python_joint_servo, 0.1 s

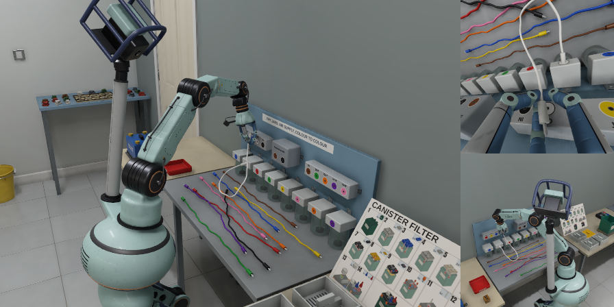R joints -30 33 63 -22 77 -8, 547 225 236, 12 -26 -96, 74 66 -8, 0, tips 0 1 143, 3 11 143, -6 5 148. Torso joints 215. Base. Camera -397 -1257 871, 46 81 -37, 87 -49 0
arm.servo_j([-0.516, 0.582, 1.098, -0.383, 1.344, -0.136])
arm.gripper.move(0.000)
arm.move_thumb(0.000, 0.001, 0.143)
arm.move_index(0.003, 0.011, 0.143)
arm.move_middle(-0.006, 0.005, 0.148)
torso.move(0.215)
base.move(0.000, 0.000, 0.000)

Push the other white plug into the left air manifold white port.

arm.servo_j([-0.508, 0.611, 1.037, -0.330, 1.439, -0.185])
arm.gripper.move(0.047)
arm.move_thumb(0.000, 0.026, 0.123)
arm.move_index(-0.022, -0.013, 0.115)
arm.move_middle(0.032, -0.019, 0.106)
